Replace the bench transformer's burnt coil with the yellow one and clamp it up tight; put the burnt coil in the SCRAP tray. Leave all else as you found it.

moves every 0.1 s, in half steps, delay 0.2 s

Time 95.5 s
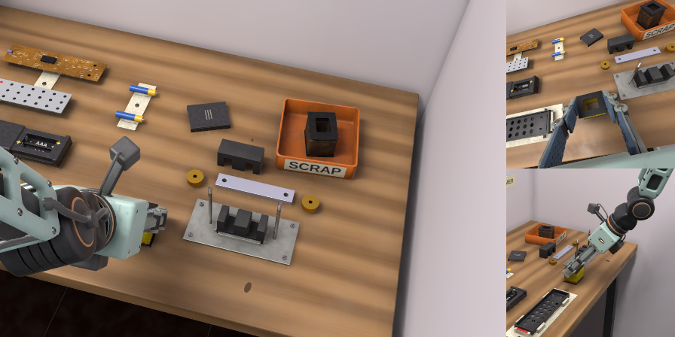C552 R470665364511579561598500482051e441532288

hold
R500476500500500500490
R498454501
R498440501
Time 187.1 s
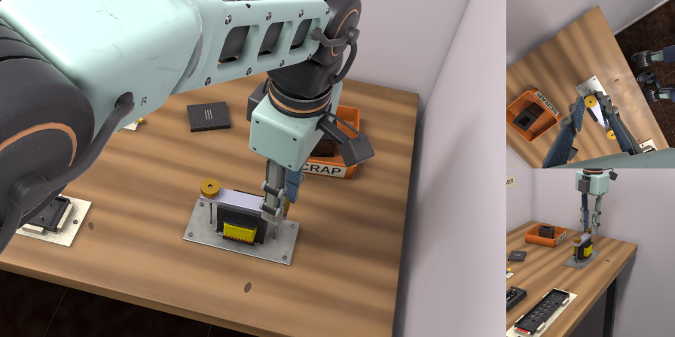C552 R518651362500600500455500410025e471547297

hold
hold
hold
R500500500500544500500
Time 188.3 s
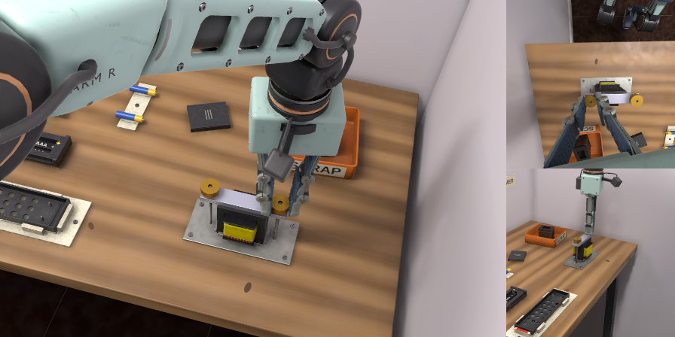C552 R517651362500600500401500517022e465546302

R502500499499602498500
R502500499499604498500
R502500499497604499500
R503498497497602499500
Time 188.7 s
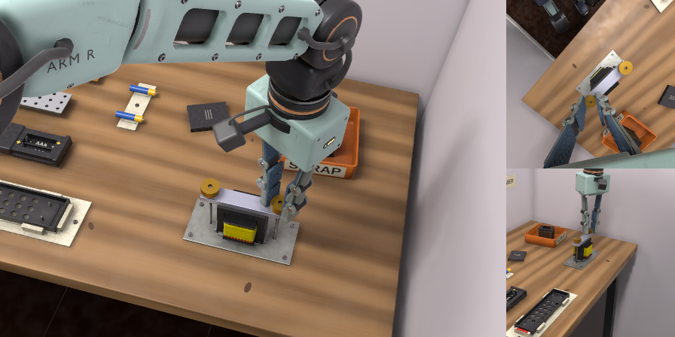C552 R517651363499600501443499582022e461546306

R503498497497602499500
R503498497497604497500
R503498497497598497500
R503498497497570499500
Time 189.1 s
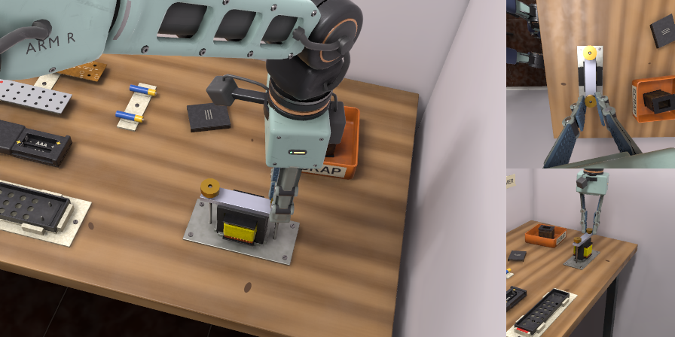C552 R517651363499600501507499600022e458547308

R503498497497540499500
R503498497497526499500
R503498497497524499500
R503498497499524498500
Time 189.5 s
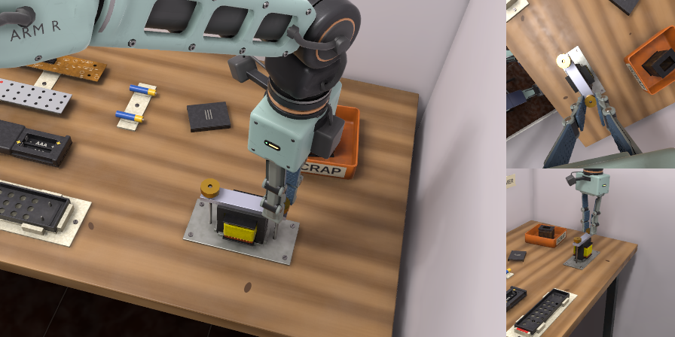C552 R517651363500600501551500586022e455547311

R503498497499524498500
R503498497497518499500
R503498497497512499500
R503498497500510500500
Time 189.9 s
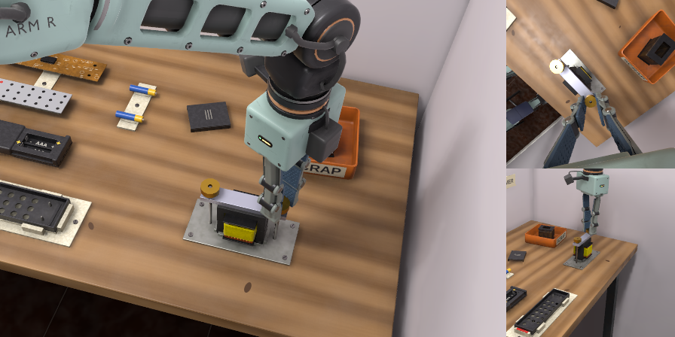C552 R517651363500600500565500576022e454548312

R503498497500510500500
R503498497499508498500
R503498497499508498500
R503498497500510500500
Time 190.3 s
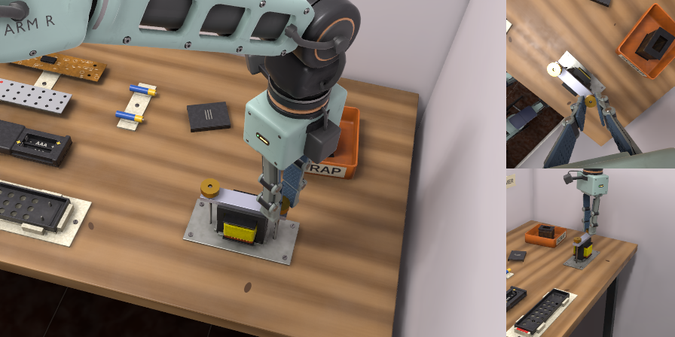C552 R517651363500600500570500571022e454548313

R503498497500510500500
R503498497499508498500
R503498497499508498500
R503498497498510501500
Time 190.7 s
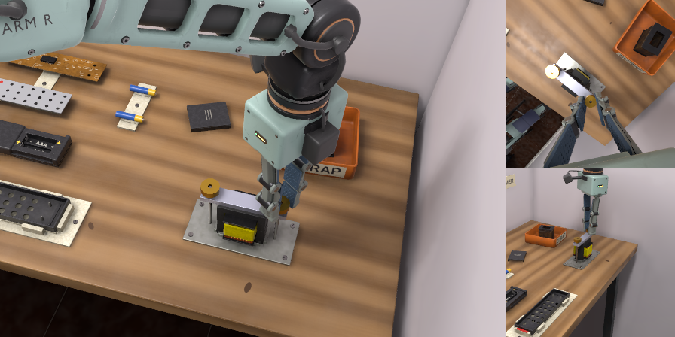C552 R517651363500600500574500567022e453548313

R503498497498510501500
R503498497499510498500
R503498497499510498500
R503498497499510498500
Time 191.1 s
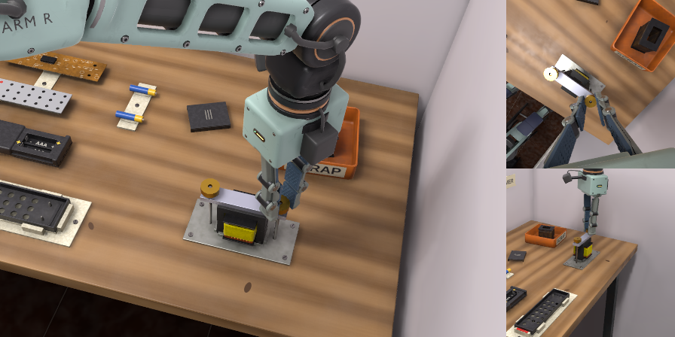C552 R517651363500600500578500562022e453548314

R503498497500508500500
R503498497500510500500
R503498497499510498500
R503498497499510498500
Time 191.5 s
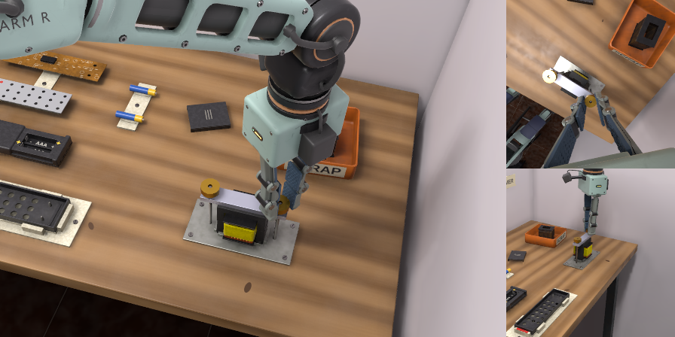C552 R517651363500600500581500558022e453548314

R503498497500510500500
R503498497500510500500
R500500500500498500500
hold
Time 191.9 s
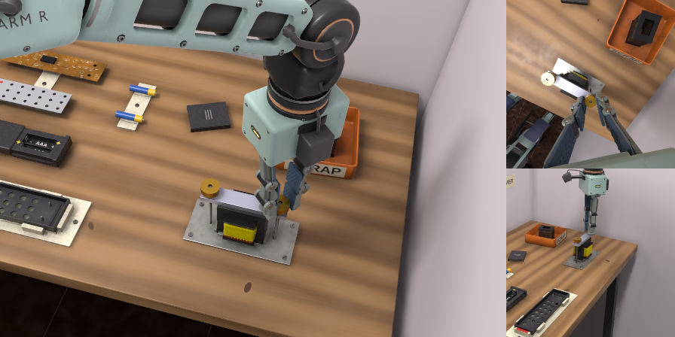C552 R517651363500600501585500553022e452548314

hold
hold
hold
R500500500500500500514
hold
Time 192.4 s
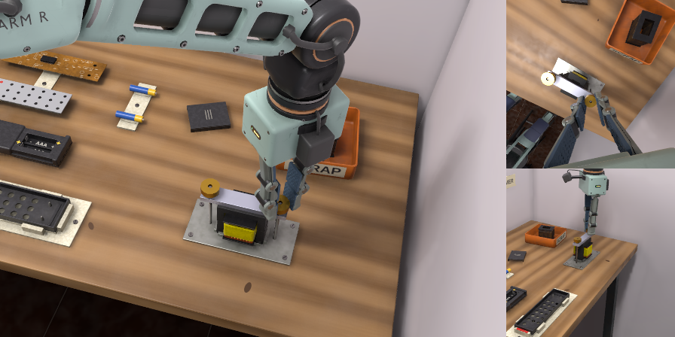C552 R517651363500600501584500554022e453548314

hold
hold
R500496500500498500500
R496474501500494500500
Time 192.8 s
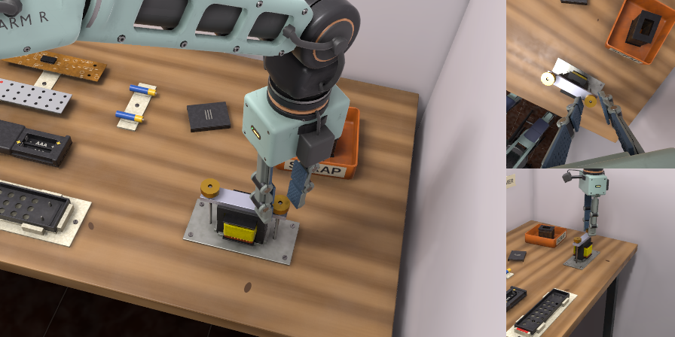C552 R517651363500600501585500553036e452548314

R488456502500486500500
R463466508500454500500
R439488514499420503500
R427498516499406503500
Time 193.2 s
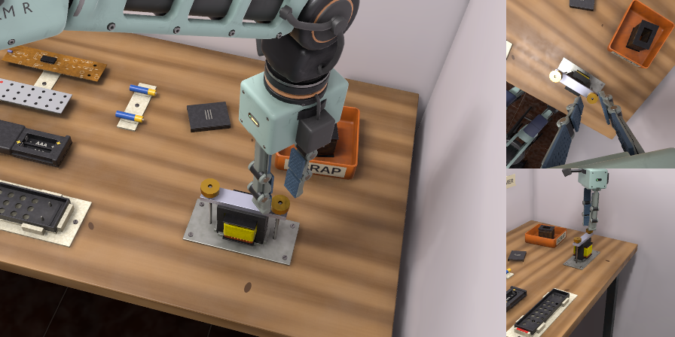C552 R515645363500600501579499562036e451546312

R429502515500408500500
R437506515500420500500
R453514511501440502500
R476526504499468503500
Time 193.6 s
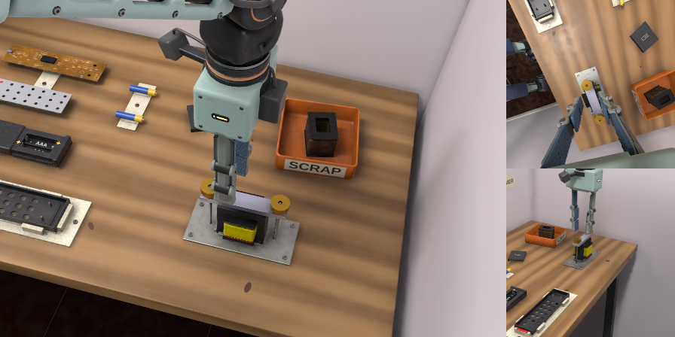C552 R500645367500600500522500598036e447541307

R492532501500490500464
R500522500
hold
hold
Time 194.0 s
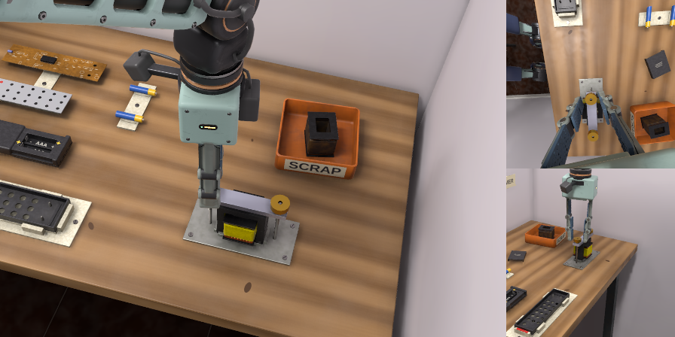C552 R495650368500600500501500600032e446541307

hold
hold
hold
hold
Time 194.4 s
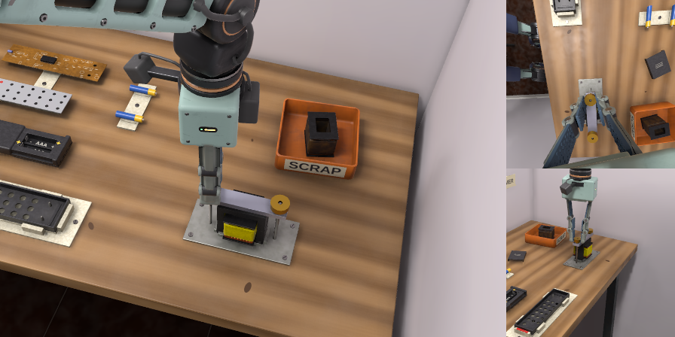C552 R495651368500600500501500600022e446541307

R501500497498524501500
R501500497498546501500
R501500497500542500500
R501500497499532498500
R501500497499528498500
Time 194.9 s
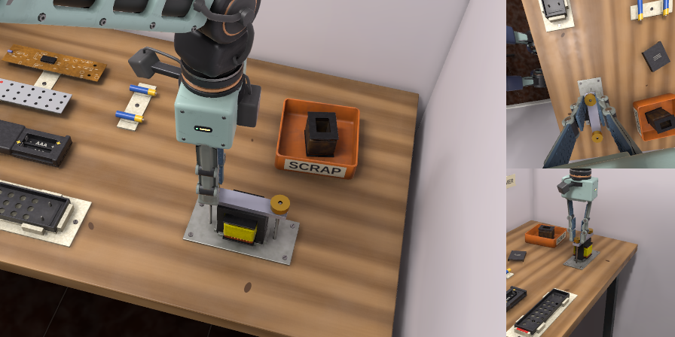C552 R495651368500600500521500598022e445542308

R501500497500528500500
R501500497500528500500
R502500499498526501500
R502500499497520499500
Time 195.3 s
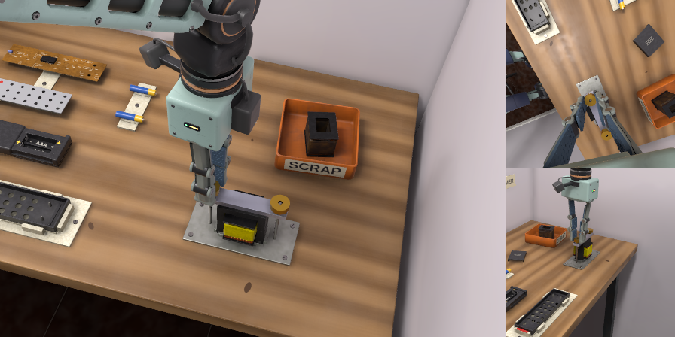C552 R495651368500600501540500592022e444542308

R502500499499514498500
R502500499500510500500
R502500499500510500500
R502500499500510500500
